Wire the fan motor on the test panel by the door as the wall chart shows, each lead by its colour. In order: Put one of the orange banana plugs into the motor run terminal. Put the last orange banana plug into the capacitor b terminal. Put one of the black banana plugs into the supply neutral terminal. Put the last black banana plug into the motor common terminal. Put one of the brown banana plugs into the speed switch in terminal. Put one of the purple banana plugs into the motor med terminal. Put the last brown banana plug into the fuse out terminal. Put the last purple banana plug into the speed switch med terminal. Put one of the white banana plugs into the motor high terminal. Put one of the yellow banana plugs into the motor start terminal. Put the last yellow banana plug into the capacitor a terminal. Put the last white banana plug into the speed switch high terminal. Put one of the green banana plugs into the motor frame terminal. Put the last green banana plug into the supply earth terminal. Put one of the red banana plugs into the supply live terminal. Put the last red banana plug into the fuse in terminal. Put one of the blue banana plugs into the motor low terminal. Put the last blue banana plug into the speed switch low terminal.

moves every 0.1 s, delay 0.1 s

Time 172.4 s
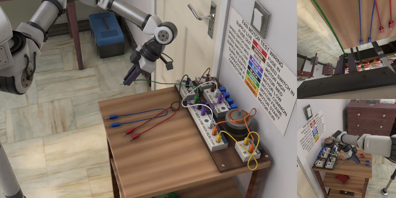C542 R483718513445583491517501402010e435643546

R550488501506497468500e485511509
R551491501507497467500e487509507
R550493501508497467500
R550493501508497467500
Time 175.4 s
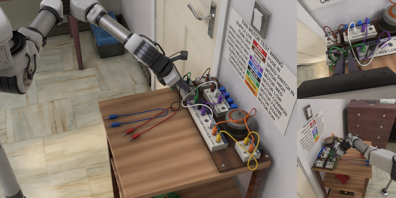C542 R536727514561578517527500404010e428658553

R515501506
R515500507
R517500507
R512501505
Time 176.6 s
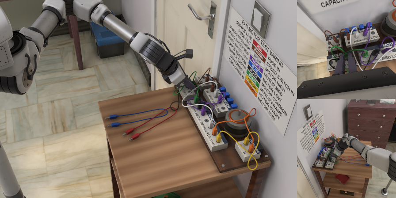C542 R539727515561578518528500404010e430658552

hold
hold
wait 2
R501501501
R501502502
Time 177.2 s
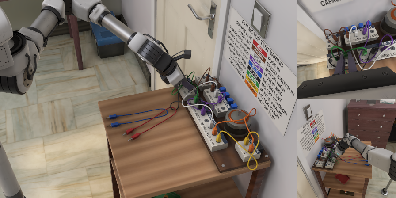C542 R538727515561578518527500404010e430658552

R502501503
R504500504
R508500507
R510500509
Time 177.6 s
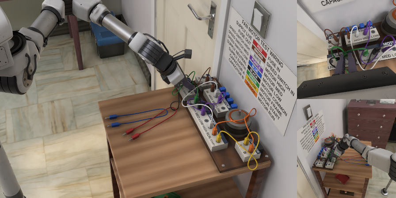C542 R539727516561578518528500404010e430658552

R512500511
R513500511
R510500510
R506500507
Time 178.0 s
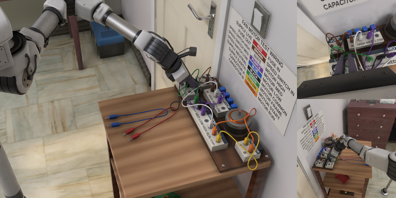C542 R544727519560578517527500404010e432659551

R501500503501499499500
R498500500
R493500497
R489500493
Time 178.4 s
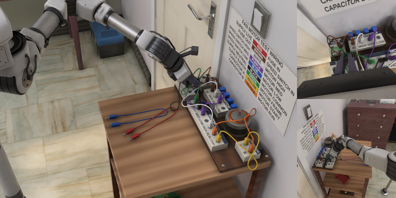C542 R545727520561577518527500404010e432659551

R486499489
R486499487
R489499491
R493500494
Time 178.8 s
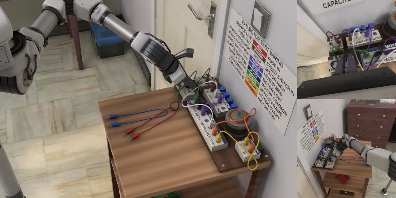C542 R539727516561577518528501404010e430658552

R497500497
hold
hold
hold
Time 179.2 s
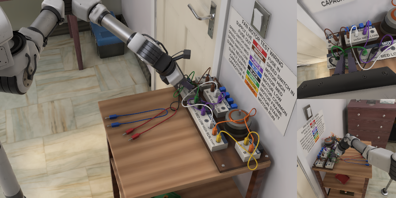C542 R538727515561577518528501404010e430658552

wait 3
R500501499
R500502499
R500503500
R501504501
R501507501
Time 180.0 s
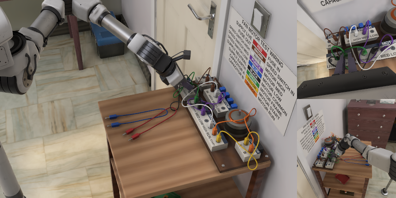C542 R538727514561577518528501404010e430658552

R501510501
Re501509501
hold
hold
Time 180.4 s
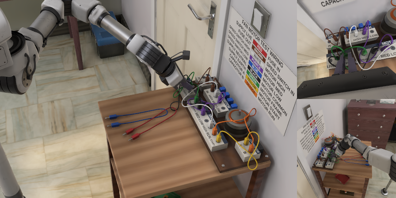C542 R538727514562576518528501404010e430659552

R500504500
R499499500
R499498500
R498498500
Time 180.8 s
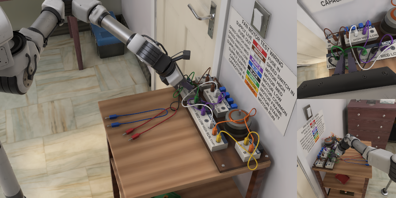C542 R538727514561577518528501404010e429659552

R499499500
R500502500
R500503500
R500504500
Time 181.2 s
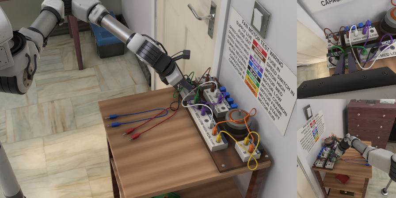C542 R538727514561577518528501404010e429659552

R500506500
R500509500500500500500
hold
hold
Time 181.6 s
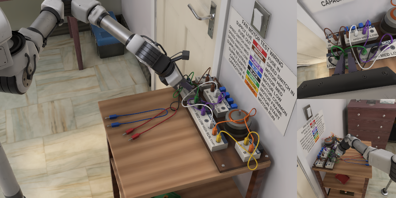C542 R538727514563576519528501404010e429660552

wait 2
R500504500
R500499500
R502499501
R504500501500500500500
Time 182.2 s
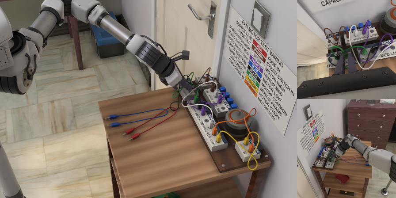C542 R538727514562576518528501404010e429659552

R504502501
R502503501
R501504500
R500504500
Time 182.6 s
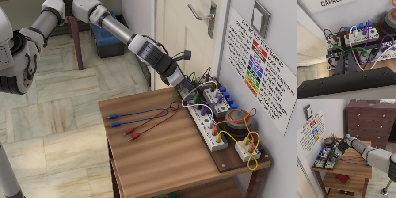C542 R539728515562576518528501404010e430659552

R500506500
R500507500
R500506500
hold
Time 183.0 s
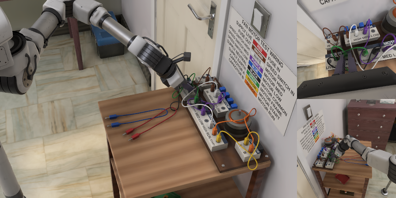C542 R539729515562576519528501404010e430661552

hold
R500509500
R500514500
R500518500
R500521500499500503500
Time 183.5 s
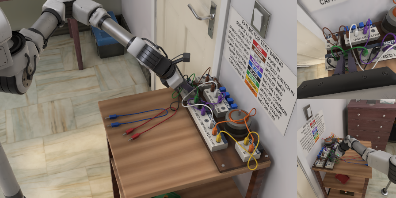C542 R539729515563575519528501404010e430662552

R501520501498500504500
hold
hold
hold
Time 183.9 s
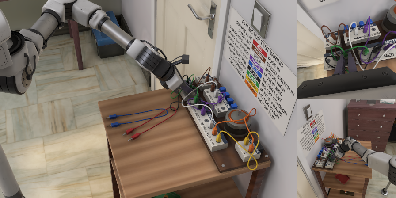C542 R539731515564575519528500404010e430663553

hold
R501509500499500503500
R500503500500500502510
R500502500500500502507
hold
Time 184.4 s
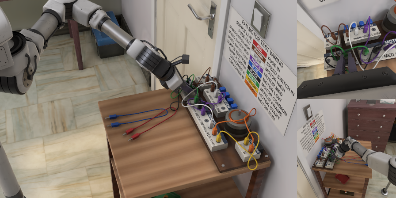C542 R539731515564575519528501404010e430663553

hold
hold
hold
hold
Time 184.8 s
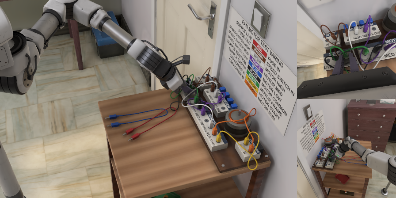C542 R539732515563576519528501404017e430662552

hold
R495494499
R488486496
R475475490499499503500
R465470483498498507500
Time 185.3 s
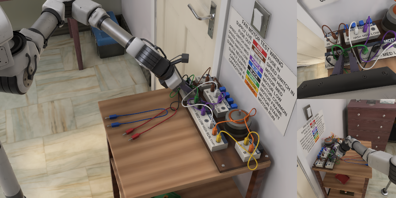C542 R536728514562576519528501404017e427658553

R461472478494496518500e495464494
R461479475490494529507e510467489
R464487472486493537500
R465492470484492538500
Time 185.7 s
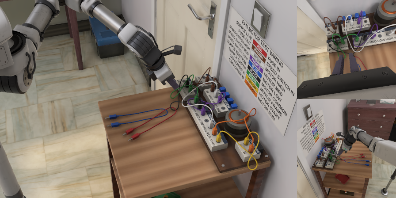C542 R520718506538591514534501406017e429645549

R467495469483492538500
R467497469482492538500
R468501469481492538500
R469504470480492537500
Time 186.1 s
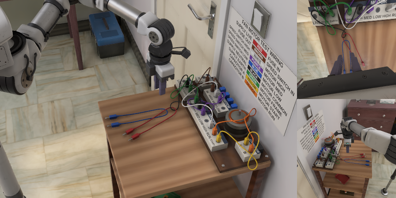C542 R509716496493600498543501410024e438646546

R472511472479492536500
R476518476479493534500
R482528482482494528500
R489533489486495521500
